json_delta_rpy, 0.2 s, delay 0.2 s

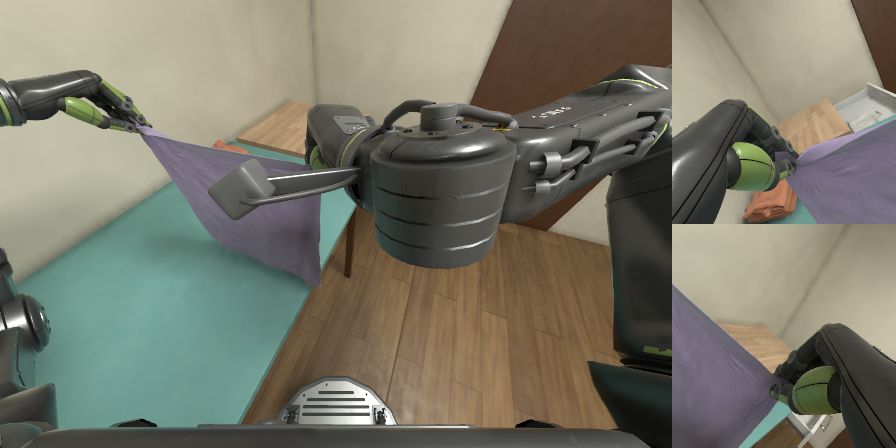R 376 31 1179, 49 27 -83, 83 16 54, 0, tips 16 42 125, 21 53 126, 4 48 126, -12 47 122, -27 49 109. L 514 367 1175, 44 -34 -83, -80 28 -53, 0, tips 13 -43 124, 21 -52 126, 3 -50 127, -13 -47 122, -28 -49 110. Base. Head 0 48. Camera 101 2 1364, 67 0 -74, 0 -100 0

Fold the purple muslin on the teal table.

{"right": {"position": {"x": 0.4, "y": 0.4, "z": -0.1}}}
